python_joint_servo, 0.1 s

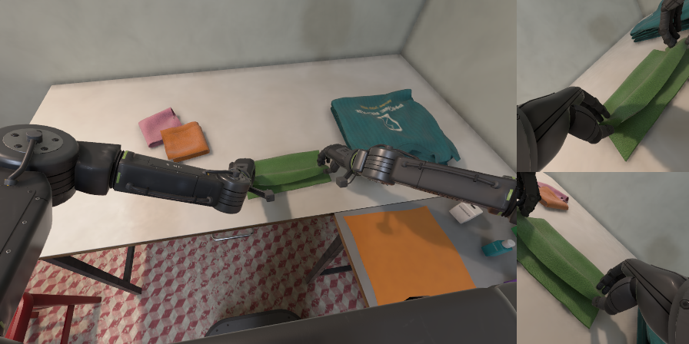R joints 43 69 -73 110 25 -31 58, 506 -265 840, 17 12 -98, 95 23 20, 14, tips 13 29 104, 17 55 106, 3 56 107, -12 55 104, -26 56 94. L joints 80 15 -118 104 17 -64 111, 495 -46 841, 18 -13 -98, -96 20 -20, 13, tips 13 -28 104, 18 -53 106, 3 -54 105, -12 -54 103, -26 -56 94. Torso joints 737. Base. Head -9 54. Camera 126 -13 1397, 57 -9 -81, -15 -99 0
right.servo_j([0.751, 1.200, -1.275, 1.929, 0.443, -0.542, 1.014])
right.gripper.move(0.014)
right.move_thumb(0.013, 0.029, 0.104)
right.move_index(0.017, 0.055, 0.106)
right.move_middle(0.003, 0.056, 0.107)
right.move_ring(-0.012, 0.055, 0.104)
right.move_little(-0.026, 0.056, 0.094)
left.servo_j([1.402, 0.266, -2.061, 1.811, 0.291, -1.121, 1.934])
left.gripper.move(0.013)
left.move_thumb(0.013, -0.028, 0.104)
left.move_index(0.018, -0.053, 0.106)
left.move_middle(0.003, -0.054, 0.105)
left.move_ring(-0.012, -0.054, 0.103)
left.move_little(-0.026, -0.056, 0.094)
torso.move(0.737)
base.move(0.000, 0.000, 0.000)
head.move(-0.151, 0.948)

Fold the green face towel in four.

right.servo_j([0.911, 1.224, -1.350, 1.928, 0.740, -0.573, 0.752])
right.gripper.move(0.047)
right.move_thumb(0.013, 0.009, 0.104)
right.move_index(0.018, 0.069, 0.105)
right.move_middle(0.004, 0.068, 0.105)
right.move_ring(-0.011, 0.068, 0.102)
right.move_little(-0.024, 0.069, 0.092)
left.servo_j([1.477, 0.327, -2.044, 1.891, 0.399, -1.110, 1.885])
left.gripper.move(0.046)
left.move_thumb(0.012, -0.009, 0.105)
left.move_index(0.017, -0.068, 0.105)
left.move_middle(0.003, -0.067, 0.105)
left.move_ring(-0.010, -0.065, 0.102)
left.move_little(-0.024, -0.068, 0.092)
